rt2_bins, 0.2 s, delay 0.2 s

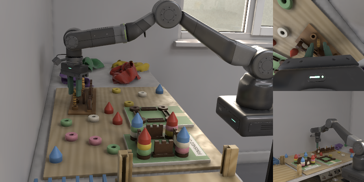R 796 -127 903, 0 0 -100, 71 -71 0, 32. Base. Camera 796 1190 1339, -18 -93 -31, -98 18 4

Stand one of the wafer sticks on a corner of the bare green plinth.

0 128 128 127 128 128 128 181 128 128 128
